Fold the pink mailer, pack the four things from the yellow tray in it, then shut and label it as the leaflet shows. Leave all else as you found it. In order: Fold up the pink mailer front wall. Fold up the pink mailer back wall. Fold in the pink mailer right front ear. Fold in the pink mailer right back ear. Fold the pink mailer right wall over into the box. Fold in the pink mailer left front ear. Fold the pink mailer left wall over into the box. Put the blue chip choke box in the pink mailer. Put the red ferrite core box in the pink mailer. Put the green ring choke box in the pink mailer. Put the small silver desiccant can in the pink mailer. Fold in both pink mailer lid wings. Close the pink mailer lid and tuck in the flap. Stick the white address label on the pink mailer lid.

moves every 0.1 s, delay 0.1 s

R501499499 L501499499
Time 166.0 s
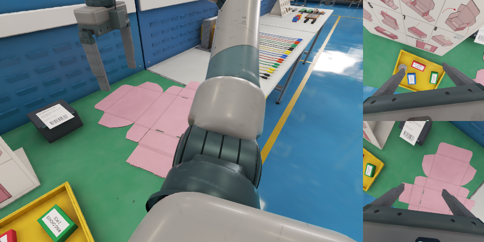C541 R456559364500600500529501596128e537509382 L395567283500600500529500596128e383511199 E427542

R501497499 L501497499
R501493499e499493500 L501493499e500495502
R501486498e499486500 L501486499e500488501
R501478498e498479500 L501478498e500480501
R501472498e498474500 L501472498e501476501
R500467499e498471499 L501468498e501473502
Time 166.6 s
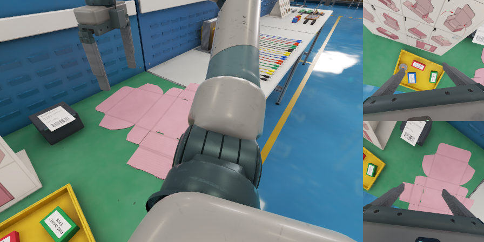C541 R456558364500600499529501596128e537507381 L395567283500600500529500596128e383509199 E427542

R500469499e498471499 L500469499e501473502
R501472499e498473500 L501472499e500475502
R501474499e499474501 L501474499e500475502
R501473499e499474501 L501474499e500475502
R501472498e499473500 L501473499e500474502
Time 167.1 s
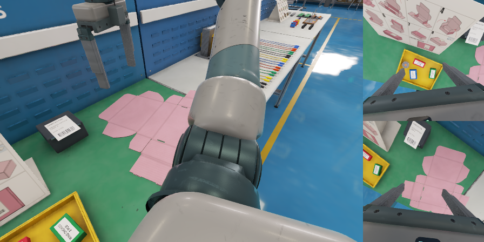C541 R456557364500600499529501596128e537506381 L395566283500600500529500596128e383509199 E427542

R501472498e499473500 L501472499e500475502
R501473498e498473500 L501472499e500475501
R501474499e498474501 L500473498e500475501
R501473499e498474501 L500473498e500475501
R501473499e498474501 L500474498e500475501
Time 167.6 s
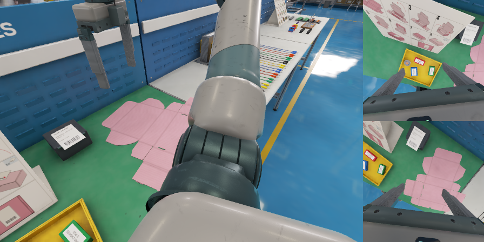C541 R456557364500600499529501596128e537506381 L395566283500600500529500596128e383509199 E427542

R500471498e498473500 L501472499e500475502
R501473498e498473500 L501473499e500475502
R501475498e499475501 L501475499e499476502
R501480499e499479502 L501481498e498479501
R501487499e499486502 L501488498e499486501
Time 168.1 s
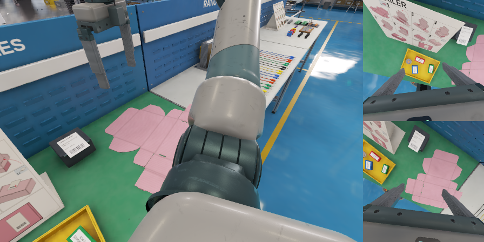C541 R456557364500600499529501596128e537508381 L395566283500600500529500596128e383510199 E427542

Le499494501
hold
hold
L501498499
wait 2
E506500
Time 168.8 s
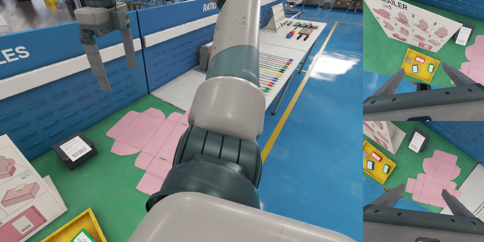C541 R456559364500600499529501596128e537509382 L395568283500600500529500596128e383511199 E427542

E525501
E553502
E585503
E615504
E639505
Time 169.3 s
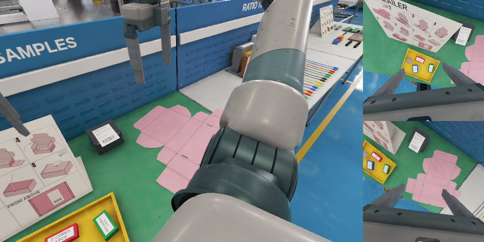C542 R498559371500600499556501583128e581509364 L416567311500600500556500583128e379511235 E444542

E655506
E663507
E661507
E650506
E631505
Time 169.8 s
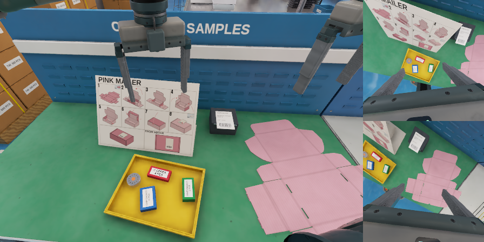C544 R603558326499600500599501514128e654508260 L504567347500600500599500514128e423510323 E492544

E604504
E571503
hold
hold
hold
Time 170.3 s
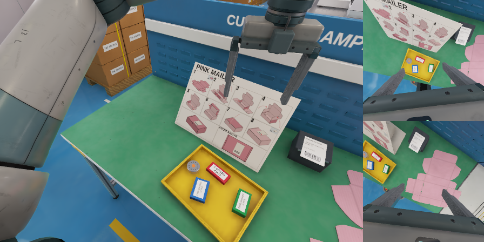C545 R632558281499600500597501476128e654508200 L547566337500600500597500476128e463510345 E514545

hold
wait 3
B499499500
B497495499
B493489499
R500499498 B489483498
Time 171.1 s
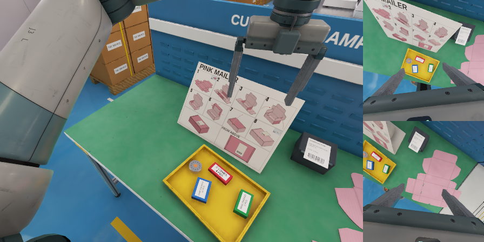C545 R632558280500600500597500475128e655508198 L548566336500600500597500475128e465510344 E514545

B485477497
B482471496
B479465496
B475460496
B472456495
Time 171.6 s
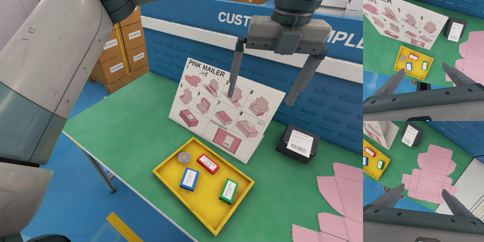C545 R633558280499600500597501475128e656508197 L548566336500600500597500475128e467510343 E514545

B469452494
B467448493
B465445493
B464442493
B462440493
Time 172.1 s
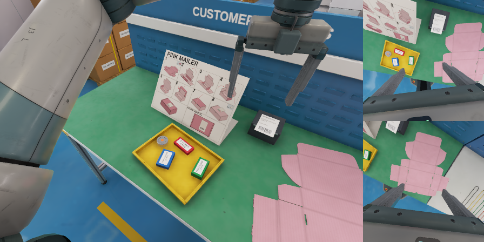C545 R632558280499600500597501475128e656508196 L548566336500600500597500475128e467510342 E514545

B461438493
B460438493
B460437492
B460438492
B461438492
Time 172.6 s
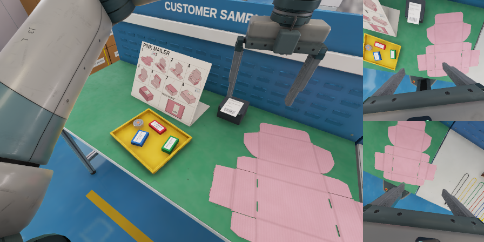C545 R632558280499600500597501475128e656507196 L548566337500600500597500475128e467510342 E514545

B462440493
B464442493
B465445493
B467448494
B469452495
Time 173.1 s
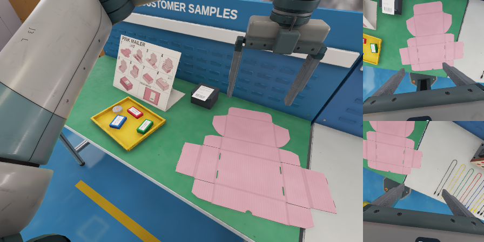C545 R632558280499600500597501475128e655507197 L548566337500600500597500475128e466510343 E514545

B472457495
B476461495
B479466496
B482471496
B485477497
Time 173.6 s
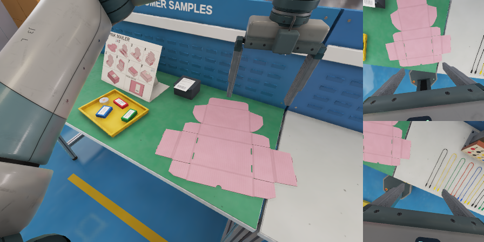C545 R632558280499600500597501475128e654507199 L547566337500600500597500475128e464510344 E514545

B490483498
B493490499
B497496499
hold
hold
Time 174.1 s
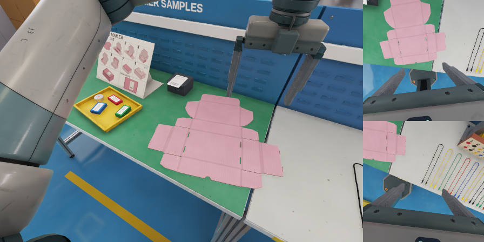C545 R632558280499600500597501475128e653507200 L547566337500600500597500475128e463510346 E514545

hold
hold
hold
hold
hold
